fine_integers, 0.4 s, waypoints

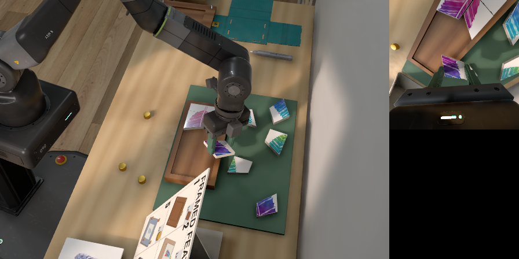R 644 73 78, -7 -9 -99, 57 82 -11, 50. Base. Camera 865 -633 1039, -24 59 -77, 92 39 0
64412,7346,7799,-9244,-29601,1669,5043,0,0,0

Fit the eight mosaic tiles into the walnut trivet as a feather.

60387,11724,6999,-17722,-24601,2078,4563,-15,-14,5
